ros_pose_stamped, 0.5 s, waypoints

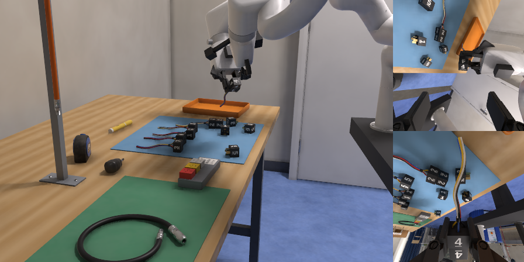R 625 -202 147, -27 52 -81, -87 -49 -3, 29. L 588 -74 237, 3 -74 -68, 31 -64 71, 89. Camera 538 1186 415, 14 -94 -30, -99 -15 0
right_pose: {position: {x: 0.6254, y: -0.2024, z: 0.1466}, orientation: {x: -0.825, y: 0.475, z: 0.258, w: 0.165}}
right_gripper: {position: 0.0291}
left_pose: {position: {x: 0.5881, y: -0.0741, z: 0.2373}, orientation: {x: 0.904, y: 0.148, z: -0.051, w: 0.399}}
left_gripper: {position: 0.0890}

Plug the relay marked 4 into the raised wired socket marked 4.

right_pose: {position: {x: 0.6501, y: -0.2998, z: 0.1166}, orientation: {x: -0.909, y: 0.390, z: 0.119, w: 0.083}}
right_gripper: {position: 0.0000}
left_pose: {position: {x: 0.5662, y: -0.0227, z: 0.2813}, orientation: {x: 0.904, y: 0.146, z: -0.053, w: 0.398}}
